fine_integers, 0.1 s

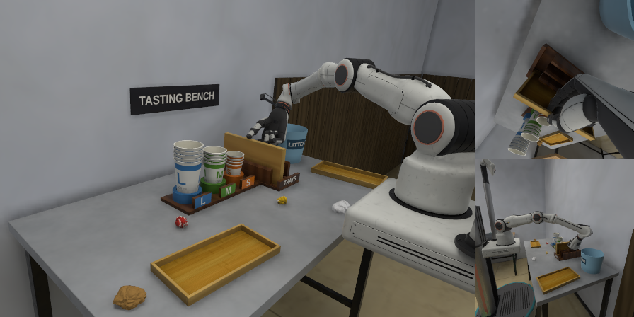R 710 -146 949, -1 99 -11, -5 -11 -99, 2, tips 21 55 176, 33 78 178, 9 80 177, -14 61 79, -31 60 72. Base. Camera -40 828 1271, 61 -73 -31, -75 -65 7
71019,-14599,94894,-16807,342,491,244,2085,5535,17648,3319,7826,17774,858,7992,17652,-1420,6074,7917,-3126,5965,7170,0,0,0

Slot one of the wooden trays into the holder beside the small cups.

71031,-14586,94881,-16805,345,497,545,2075,5381,17657,3215,8063,17777,849,8228,17658,-1439,6107,7876,-3073,5962,7173,14,17,0
